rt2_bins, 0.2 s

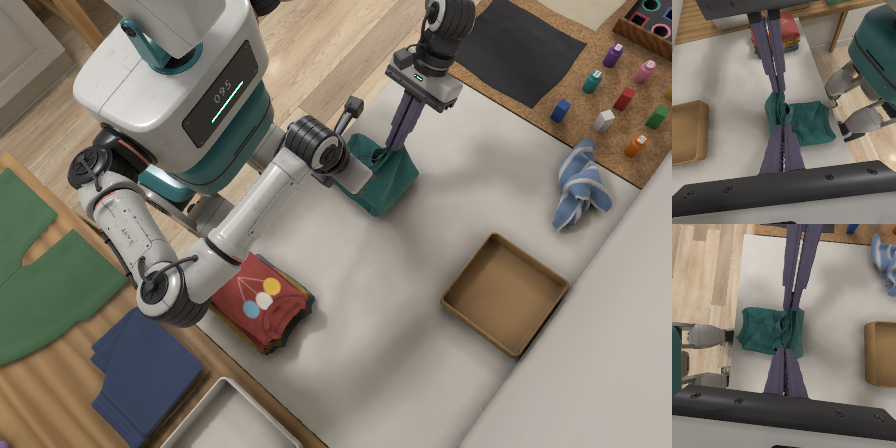R 421 19 139, 7 30 -95, 97 -23 0, 3. L 443 117 141, -11 -52 -85, -98 21 -1, 4. Base. Camera 692 -330 1065, -26 25 -93, 85 52 -10

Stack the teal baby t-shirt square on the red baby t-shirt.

0 107 134 121 128 128 128 251 107 134 121 129 129 127 250 128 128 128
